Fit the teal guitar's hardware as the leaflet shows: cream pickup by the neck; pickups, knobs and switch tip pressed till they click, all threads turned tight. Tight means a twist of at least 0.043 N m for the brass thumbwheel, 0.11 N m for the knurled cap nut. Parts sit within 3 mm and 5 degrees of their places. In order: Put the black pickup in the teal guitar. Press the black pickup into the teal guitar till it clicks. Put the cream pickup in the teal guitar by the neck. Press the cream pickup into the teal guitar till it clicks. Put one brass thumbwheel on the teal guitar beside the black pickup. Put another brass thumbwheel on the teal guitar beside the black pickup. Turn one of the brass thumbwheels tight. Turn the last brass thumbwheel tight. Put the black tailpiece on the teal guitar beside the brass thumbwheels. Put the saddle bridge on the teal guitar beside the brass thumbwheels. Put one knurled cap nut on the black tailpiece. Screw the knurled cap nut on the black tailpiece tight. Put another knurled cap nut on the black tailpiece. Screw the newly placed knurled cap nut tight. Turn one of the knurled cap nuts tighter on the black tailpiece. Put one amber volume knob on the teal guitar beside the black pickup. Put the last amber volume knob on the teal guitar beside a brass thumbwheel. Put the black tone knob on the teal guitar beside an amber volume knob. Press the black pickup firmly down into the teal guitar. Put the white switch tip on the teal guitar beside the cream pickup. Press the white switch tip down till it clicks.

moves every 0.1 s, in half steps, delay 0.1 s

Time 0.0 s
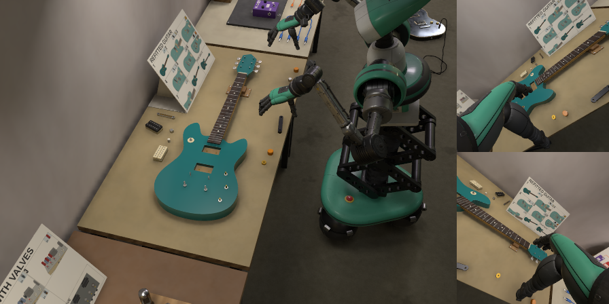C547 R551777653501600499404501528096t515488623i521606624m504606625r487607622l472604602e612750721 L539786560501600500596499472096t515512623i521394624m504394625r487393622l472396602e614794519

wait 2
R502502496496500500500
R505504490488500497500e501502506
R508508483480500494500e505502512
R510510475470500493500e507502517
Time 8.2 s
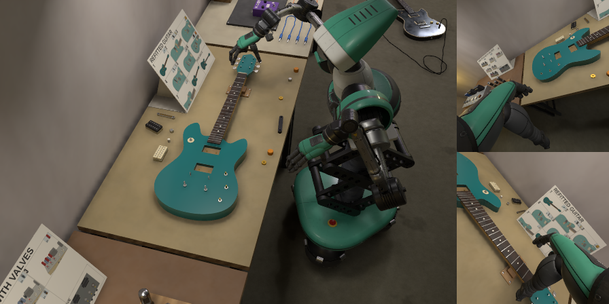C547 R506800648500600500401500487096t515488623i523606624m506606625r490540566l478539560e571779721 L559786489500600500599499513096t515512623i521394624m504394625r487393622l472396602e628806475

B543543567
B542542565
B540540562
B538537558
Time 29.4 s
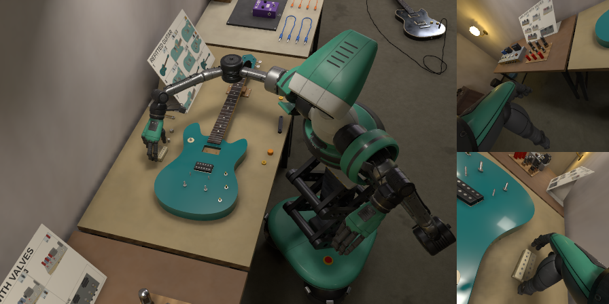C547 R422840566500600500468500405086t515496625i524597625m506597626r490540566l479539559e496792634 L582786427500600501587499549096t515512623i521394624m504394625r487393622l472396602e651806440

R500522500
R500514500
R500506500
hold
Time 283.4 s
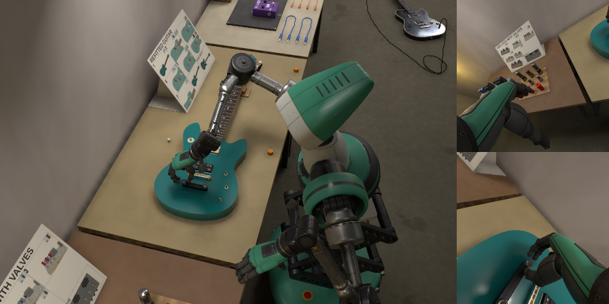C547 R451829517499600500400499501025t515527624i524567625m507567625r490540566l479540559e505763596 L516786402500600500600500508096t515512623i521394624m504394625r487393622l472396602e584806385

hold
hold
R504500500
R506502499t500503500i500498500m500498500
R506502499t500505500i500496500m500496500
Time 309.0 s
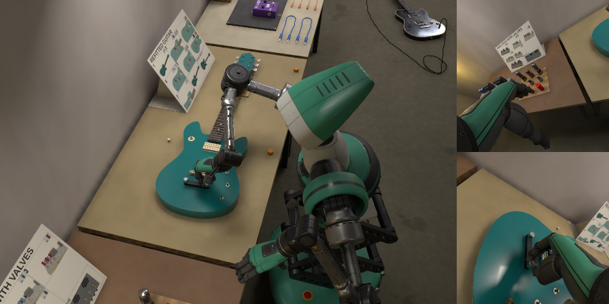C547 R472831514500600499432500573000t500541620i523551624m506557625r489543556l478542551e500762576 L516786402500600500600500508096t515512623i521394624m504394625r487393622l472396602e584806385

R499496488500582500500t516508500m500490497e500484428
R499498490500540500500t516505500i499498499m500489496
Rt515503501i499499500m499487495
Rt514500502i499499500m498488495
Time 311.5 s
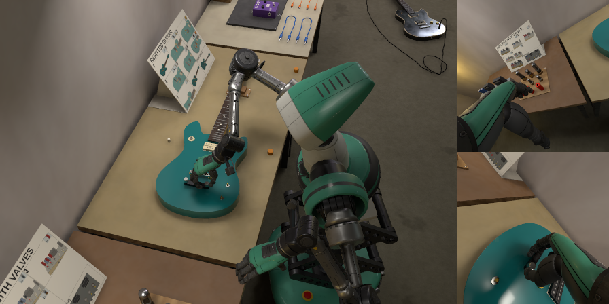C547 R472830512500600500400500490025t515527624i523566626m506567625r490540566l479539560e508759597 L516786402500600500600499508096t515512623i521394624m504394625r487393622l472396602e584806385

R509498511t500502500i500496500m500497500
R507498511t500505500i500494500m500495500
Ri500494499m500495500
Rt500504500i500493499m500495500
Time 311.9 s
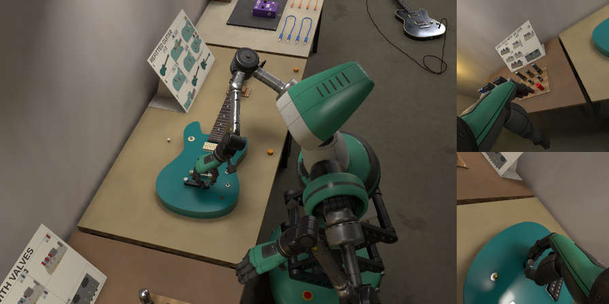C547 R473830514500600500400500491016t515531624i523561626m506563625r490540566l479539560e509759599 L516786402500600500600500508096t515512623i521394624m504394625r487393622l472396602e584806385

Rt500504500m500495500
Rt500499500i501500500m500495500
Ri500502500m500495500
R502500500t501507498i499497499m500498499
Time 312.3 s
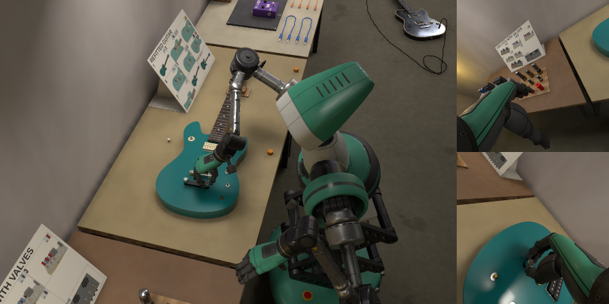C547 R473830514500600500400500491013t515531625i524559625m506558626r490540566l479539560e509759599 L516786402500600500600499508096t515512623i521394624m504394625r487393622l472396602e584806385

Rt502517495i498492498m500494496r500500498l500500498
Ri499492498m500493496r500500497
R500500500500504500500t502517495i499491497m499491496l501500497
R500500500498524500500t502517494i498491497m499491496r500500497e494490479
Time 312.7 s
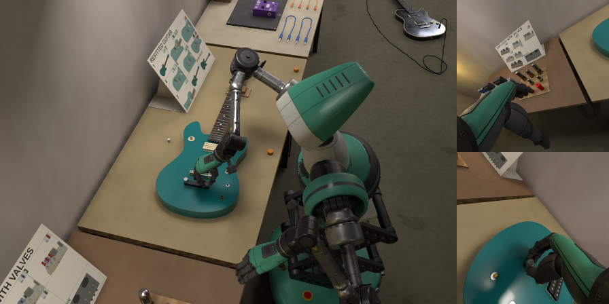C547 R473830514500600500400500491009t515534624i524558625m506558625r490540563l479539557e509759598 L516786402500600500600499508096t515512623i521394624m504394625r487393622l472396602e584806385

R500500500498546500500t502518494r500500497l501501498
R500500500500560500500t503518493i498491496l500500498
R500500500500562500500t504519493m500490495r500500497l500500498e481490440
R502500500500562500500l500500498
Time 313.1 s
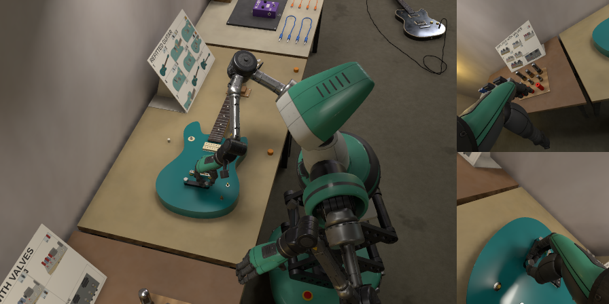C547 R473830514500600499402500522008t514535624i524557625m506559625r490540561l479540555e506758592 L516786402500600500600499508096t515512623i521394624m504394625r487393622l472396602e584806385

R502500500500562500500t505520493m499489495r500501497l500501498
R502500500500562500500m499488494l500501498
R502500500500562500500t507520493i498491497r500501498l500501498e487504445
R502500500500562500500t509522491i497490496m499486493r500501499
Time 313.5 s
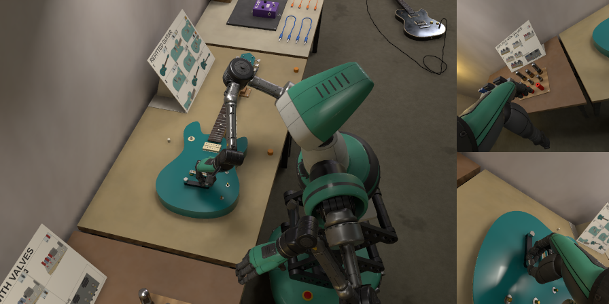C547 R473830514500600499420500561007t510536623i524556624m507559625r490541557l478541552e503757581 L516786402500600500600499508096t515512623i521394624m504394625r487393622l472396602e584806385

R502502500500562500500t511523491i497490496m498485493r500501499l500501499e497492447
R504502502500562500500r500502499e501488448
R506502503500558500500t513523490
R506502503500538500500t515524490
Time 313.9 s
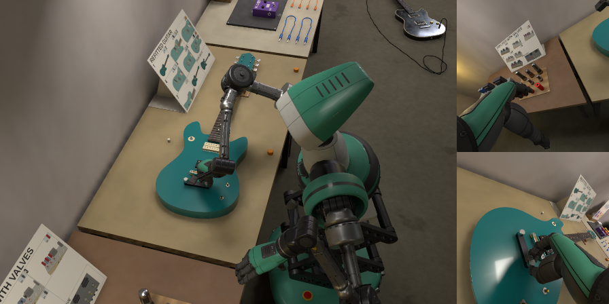C547 R473831514499600500457500590005t508537623i524553624m506560625r490543556l478542551e501756569 L516786402501600500600499508096t515512623i521394624m504394625r487393622l472396602e584806385

Rm500487494
Rt517523491m500486494
Rm500485493
Rt517523490m499484492
Rt509512496i498496498m500491496
R506502503500498498500t500499500i499500500m500499500
R506502505500494498500i500501500m501501500
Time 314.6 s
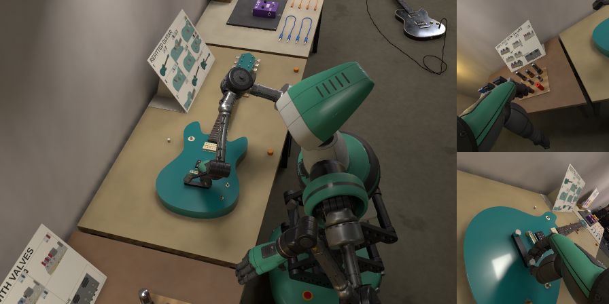C547 R473831514499600500463499593005t507537623i524554624m505560625r490543556l478542551e501757567 L516786402501600500600499508096t515512623i521394624m504394625r487393622l472396602e585806385

R506502505500492498500t501498500i500502500m500502500
R506502505498468498500t501498500i500503500m500501500
R504500504500428498500t501497500i500504500m500502500e512482547
R504500504500394498500t504493501i500510501m500506500r500499504l501498502
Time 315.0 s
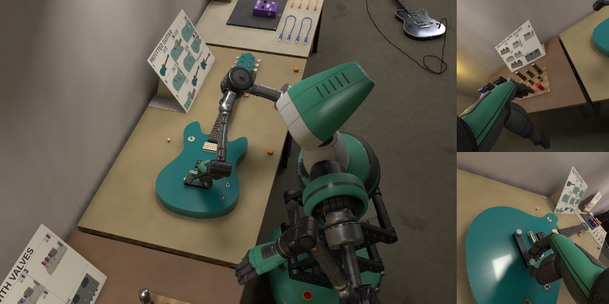C547 R473831514500600500455500589009t507535623i525555624m506562625r490543556l478542551e501757569 L516786401501600501600499508096t515512623i521394624m504394625r487393622l472396602e585806385

R502500504500380498500t505493502i500512502m501507500l500499502e524486592
R502500502500378498500t505495501i500512502m500502500r500497504l501498505
R500502500500378500500t504498501i499509502m500499500r500499505l500500504e532510611
R500502496500402500500i499508501m501498500r500499505l500499502
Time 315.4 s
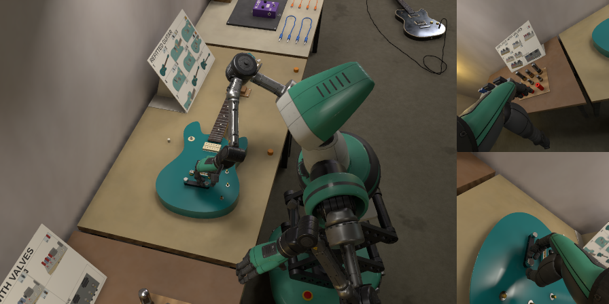C547 R474831515501600500406501534024t512528624i524565625m505568625r490541560l478540554e506754586 L516786402500600500600500508096t515512623i521394624m504394625r487393622l472396602e584806385

R499502492500444502500m501500500r500500504l500500502
Rt501500500i500501500m501500500
Ri501496500
Ri501495500m501502501r500500501l500500502
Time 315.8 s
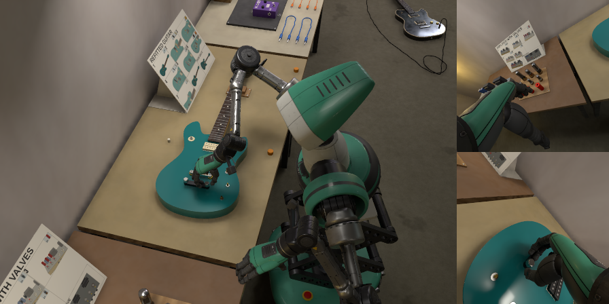C547 R473831514499600501400500491026t515527625i523571626m506565625r490540565l478540558e509756597 L516786402501600501600499508096t515512623i521394624m504394625r487393622l472396602e585806385

hold
Ri500498500m500502501
Rl501500501
Rm500502501
hold
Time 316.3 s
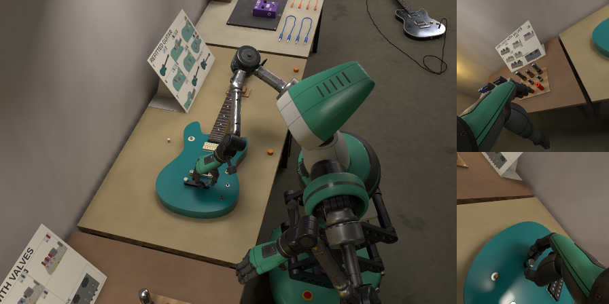C547 R474831514499600500400499491024t515527624i524566626m507565625r490540566l479539560e509756597 L516786402500600500600500508096t515512623i521394624m504394625r487393622l472396602e585806385

R502500502m500503501
R502498502t500503500i500497500m500499501
Rt500505500i500494500m500496501
Rt500505500i500494500m500495500
Rt500505500i500494500m500494500
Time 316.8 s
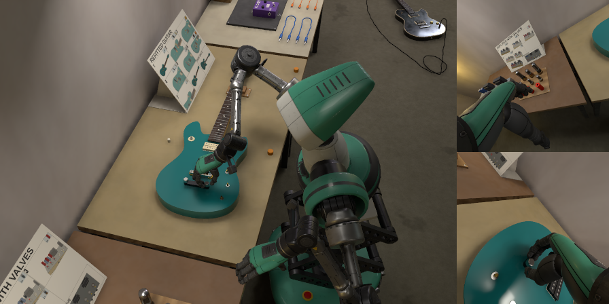C547 R474830514499600500400499491016t515532624i524561626m507563626r490540566l479540560e510756597 L516786402500600500600499508096t515512623i521394624m504394625r487393622l472396602e585806385

Rt500505500i500494500m500494500
Rt500505500i500499500m500495500
Rt501505498i499496498m500497498
Rt502517493i498491496m499492495r500500497l500500498
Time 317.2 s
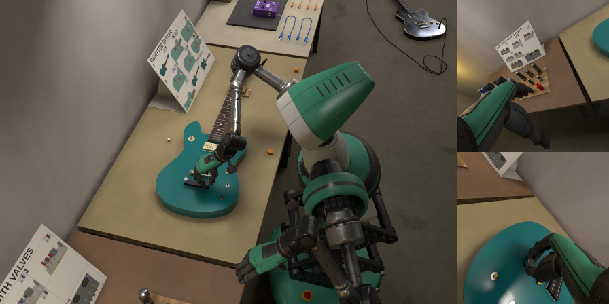C547 R474830514499600500400499491010t515534625i524559626m507559626r490540566l479540560e510756597 L516786402500600500600499508096t515512623i521394624m504394625r487393622l472396602e585806385

Rt503527488i497485494m499487493
Rt504529487i497484494m499486493r500500497l501500497
R500498500500504500500r500500497
R500498500498524500500i496486494r500500497l501500498
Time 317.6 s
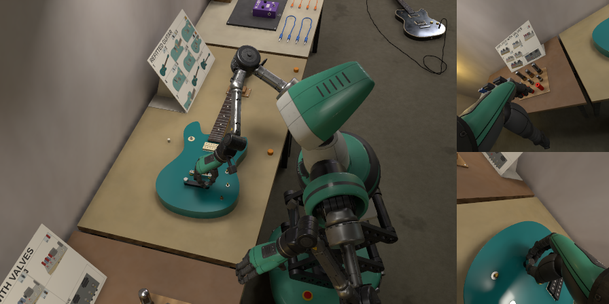C547 R474831514499600500400499491007t515536624i525556625m507558625r490540563l479540557e510756597 L516786402500600500600499508096t515512623i521394624m504394625r487393622l472396602e585806385

R500500500498546500500r500500497l500500498e486490457
R500500500500558500500r500500497l500500498
R500500502500562500500
R502500504500564500500t509528487m499484493r500501497l500501498e485490438
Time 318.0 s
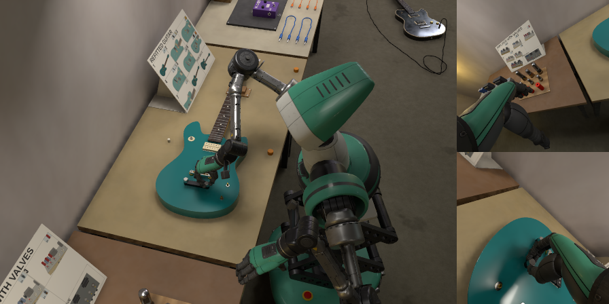C547 R474831514499600500403500526007t510536623i523555625m507560625r491540559l479540554e506754588 L516786401500600501600499508096t515512623i521394624m504394625r487393622l472396602e584806385

R502502504500564500500t511528487i498489495m498484492l500501498
R504502504500562498500
R504502504500562498500m498483492r499501499l500501498
R502502504500564500500
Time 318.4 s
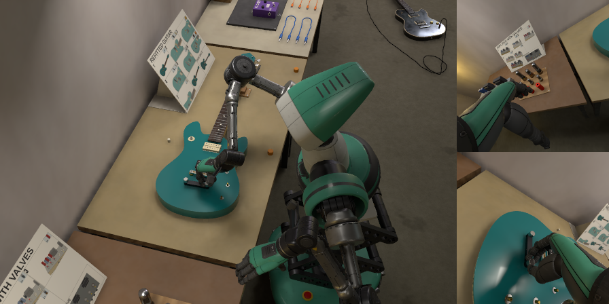C547 R474831514500600500423500564005t510537623i525555624m505559625r490541557l479541552e503754577 L516786402500600500600499508096t515512623i521394624m504394625r487393622l472396602e584806385

R502502502500564500500e490508453
R504504502498562500500t513527488i496489496r500502499
R504504502498558498500t515527488
R506504503500540498500t517527487m498485493
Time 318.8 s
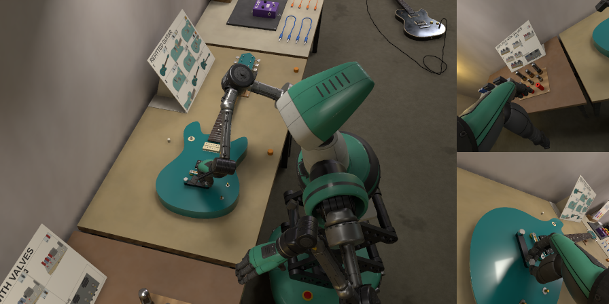C547 R473831514499600500452500588004t508538623i524553624m507560625r490542556l478542551e502756570 L516786402501600500600499508096t515512623i521394624m504394625r487393622l472396602e584806385

hold
Rt519528487i497492496m498484493
Rm498483492
hold
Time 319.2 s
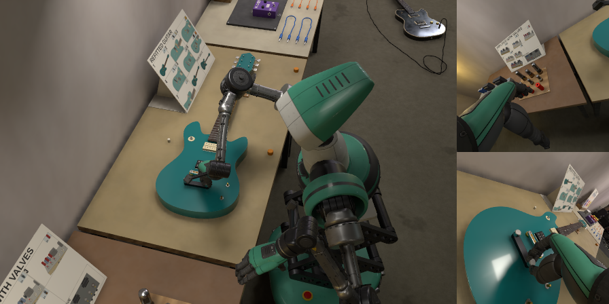C547 R473831514499600501463499593004t507538622i524552624m507560625r490543556l478542551e501757567 L516786402501600500600499508096t515512623i521394624m504394625r487393622l472396602e585806385

Rt511515495i499495498m500491496
Rt500499500i500499500m502500500
Ri500501500m502502500
Rt500498500m501502500
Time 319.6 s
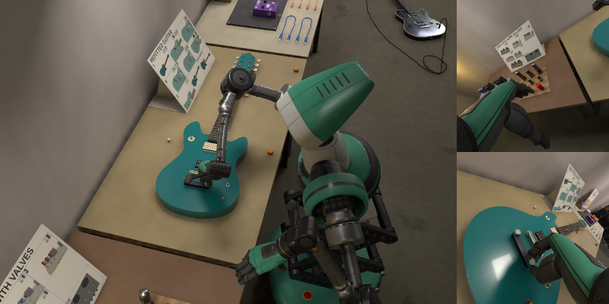C547 R473831514499600501463499593005t507537623i525553624m506561625r490543556l478542551e501757567 L516786402501600500600499508096t515512623i521394624m504394625r487393622l472396602e585806385

Rt501498500i500503500m501502500
Rt501497500i500503500m501502500
Rt504491501i501513501m500508500r500498504l500500502
Rt505490501i499517501m500511500r500499503l500499503
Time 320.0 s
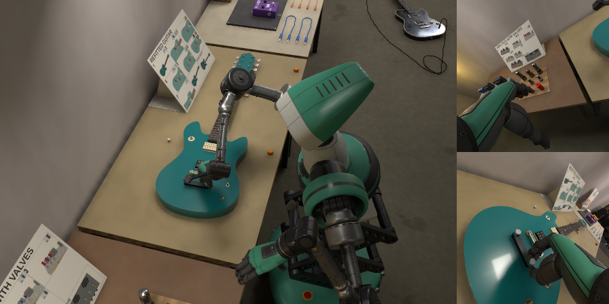C547 R473831513499600500463499593011t507534623i525554623m507564625r490543556l478542551e501757567 L516786402501600501600499508096t515512623i521394624m504394625r487393622l472396602e585806385

Rt506493501i499519502m499506500r500498507l501498506
Rt504497501i498515502m500500501
Ri498510501m500496500r500500504l500500503
Ri500498500m500497500r500500502l500500502
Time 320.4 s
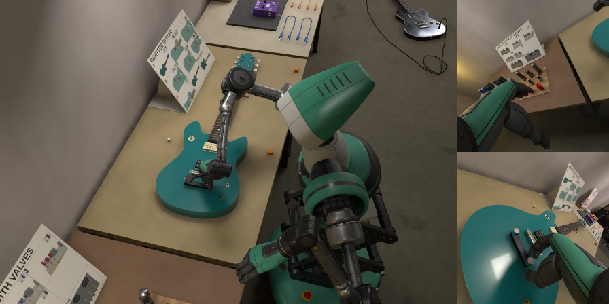C547 R474831514500600500464499593033t514525624i523575625m507571625r490540563l479540557e501757568 L516786402500600500600500508096t515512623i521394624m504394625r487393622l472396602e585806385

Rt501500500i501494500r500500502l500500502
Ri501493500
hold
R500496500
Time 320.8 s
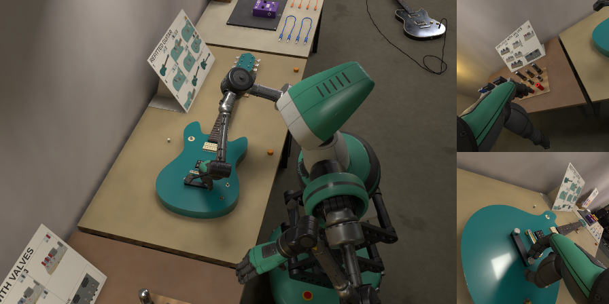C547 R474831514500600500463500593030t515525624i524570625m506569625r490541565l479540559e501757568 L516786402500600500600500508096t515512623i521394624m504394625r487393622l472396602e585806385

R500476500l500499501
R500450500498496500500
R504426500500478500500e524454518
R508418499500456500500e536440529
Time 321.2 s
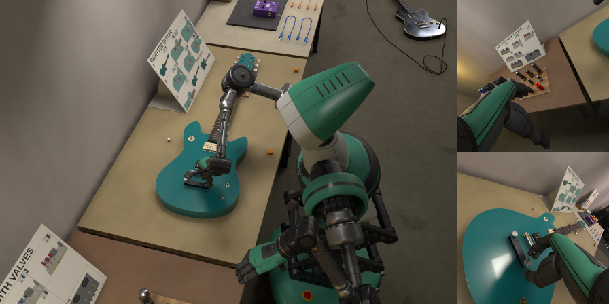C547 R474823514500600500458500591029t515525624i524569625m506569625r490541566l478539560e503753570 L516786402501600500600499508096t515512623i521394624m504394625r487393622l472396602e584806385

R512440497500432500500
R514470497500416498500
R514494497502408498500
R514500495502408500500e517504576
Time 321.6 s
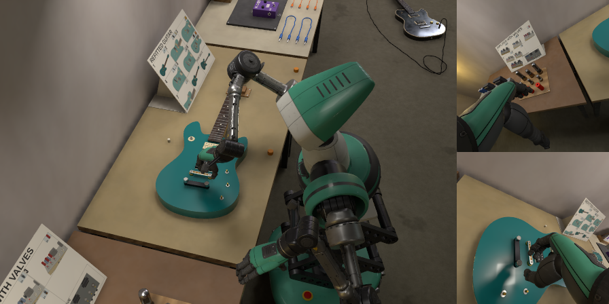C547 R476815513500600500422500563029t515525624i524569625m506569625r490541566l478539560e507747577 L516786402500600501600500508096t515512623i521394624m504394625r487393622l472396602e584806385

R514500495500410500500e519512580
R514498497500414498500e521518582
R512500499500428498500
R510500499500444500500
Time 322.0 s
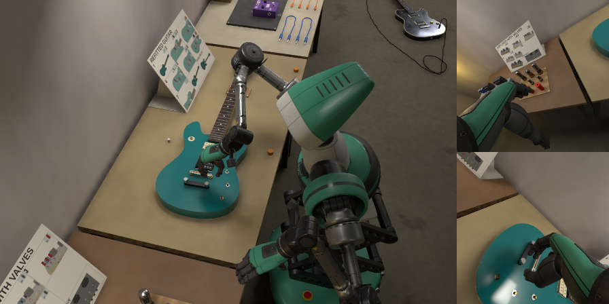C547 R479815513500600500400500501029t515525624i524569625m506569625r490541566l478539560e512751596 L516786402500600500600500508096t515512623i521394624m504394625r487393622l472396602e584806385

R506502499500460500500
R504500498500472500500
R502500500498484500500
R502498500498494500500
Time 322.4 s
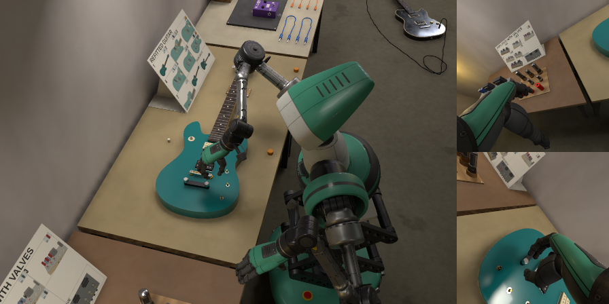C547 R480815512500600501402500480029t515525624i524569625m506569625r490541566l478539560e513754601 L516786402501600500600499508096t515512623i521394624m504394625r487393622l472396602e584806385

R500500500
hold
hold
hold
hold
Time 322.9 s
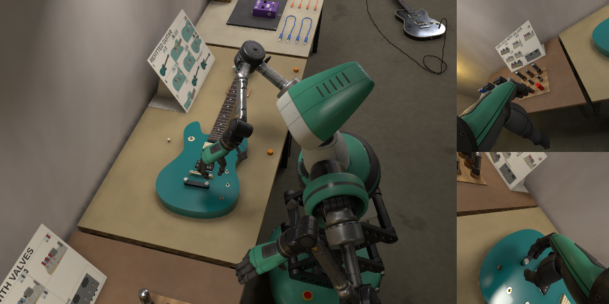C547 R480815512500600500402500479029t515525624i524569625m506569625r490541566l478539560e513754602 L516786402500600500600499508096t515512623i521394624m504394625r487393622l472396602e584806385

Rt500496501i499505501m500496498
Rt500485502i498518502m499484487
Rt500472501i495528501m499478470
Rt500469498i495528498m500481460
Rt500478497i494518496m501492466
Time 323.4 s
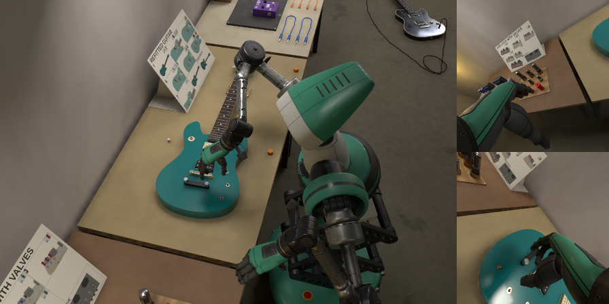C547 R480815512500600500402500479058t515499626i519598627m505545594r490541566l478539560e513754602 L516786402500600500600499508096t515512623i521394624m504394625r487393622l472396602e584806385

Rm501497484
Rm500499494
Rm500500497
hold
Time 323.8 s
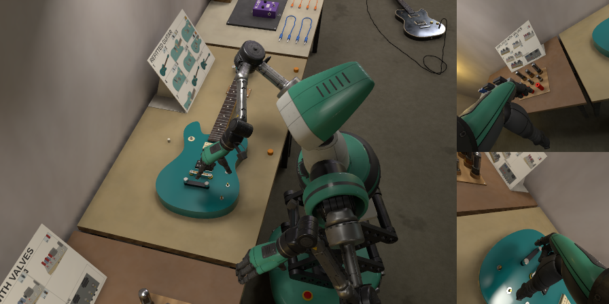C547 R480815512500600500402500479071t515488623i515605624m506543576r490541566l478539560e513754602 L516786402500600500600499508096t515512623i521394624m504394625r487393622l472396602e584806385

B498500494
B495500482
B490500467
B486501455
B483501443
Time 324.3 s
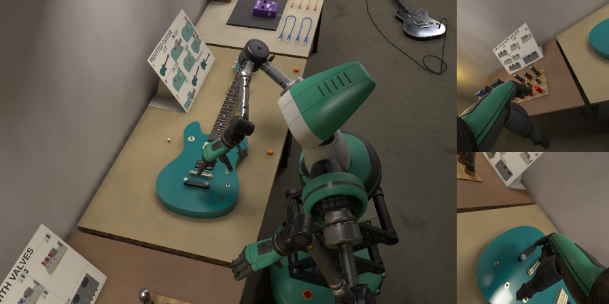C547 R483815519500600500401500485072t515488623i515606624m506544575r490541566l478539560e524754608 L512786407501600501600499502096t515512623i521394624m504394625r487393622l472396602e578806386

B481501434
B478501426
B476502421
B475502417
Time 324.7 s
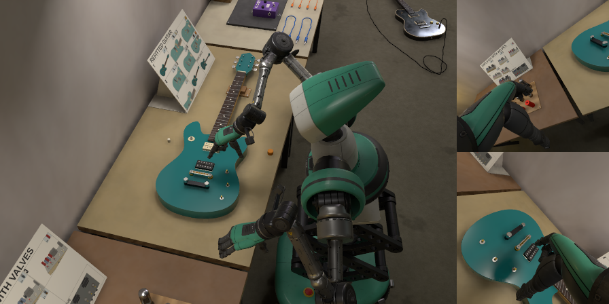C547 R492815537500600500400500501072t515488623i515606624m506544575r490541566l478539560e545754617 L503786421501600500599499486096t515512623i521394624m504394625r487393622l472396602e566806390

B475502417
B476502420
B478502425
B480502433
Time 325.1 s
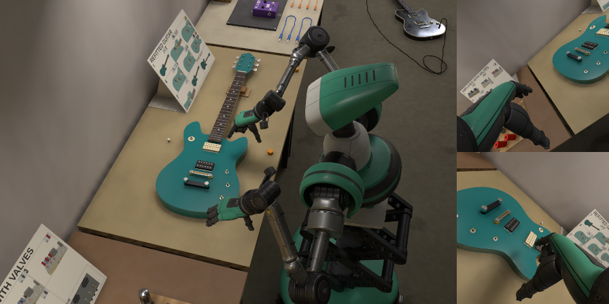C547 R513815561500600500404500526072t515488623i515606624m506544575r490541566l478539560e587754625 L494786446501600500592499462096t515512623i521394624m504394625r487393622l472396602e545806401

B483501442
B486501454
B490500466
B494500480
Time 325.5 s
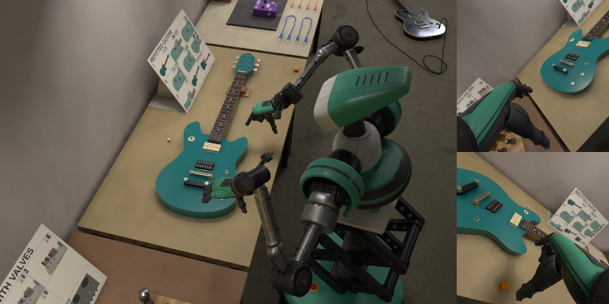C547 R528815572499600500409500541072t515488623i515606624m506544575r490541566l478539560e609754625 L492786462501600500585499448096t515512623i521394624m504394625r487393622l472396602e536806408

hold
hold
hold
hold
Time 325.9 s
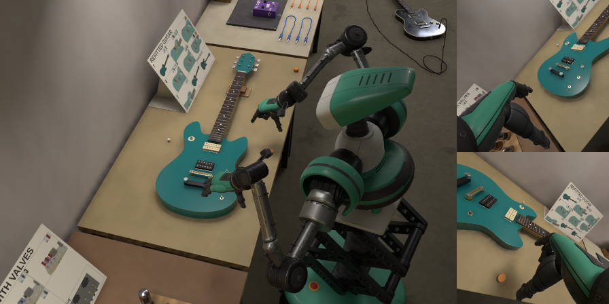C547 R530815574500600500410500543072t515488623i515606624m506544575r490541566l478539560e611754625 L491786464501600500584499446096t515512623i521394624m504394625r487393622l472396602e536806410

R502498500
hold
hold
R502500498500484500500t501506502i500498501
